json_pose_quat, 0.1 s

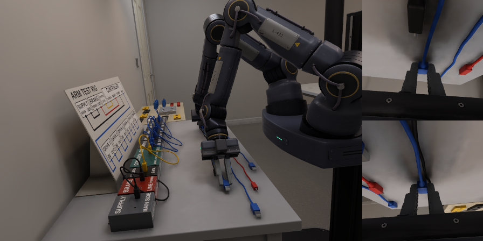R 397 -399 23, 0 -65 -76, 100 -2 1, 15. L 399 204 23, 0 66 -76, -100 -2 -2, 15. Base. Camera 504 812 371, 0 -97 -25, -99 2 -10
{"right": {"position": [0.397, -0.399, 0.023], "rotation": [0.246, 0.673, 0.654, -0.242], "gripper": 0.015}, "left": {"position": [0.399, 0.204, 0.023], "rotation": [0.250, -0.670, 0.655, 0.244], "gripper": 0.015}, "base": [0.000, 0.000, 0.000]}

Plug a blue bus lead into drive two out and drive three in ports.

{"right": {"position": [0.410, -0.403, 0.049], "rotation": [0.240, 0.701, 0.636, -0.215], "gripper": 0.000}, "left": {"position": [0.411, 0.179, 0.049], "rotation": [0.245, -0.698, 0.637, 0.217], "gripper": 0.000}}
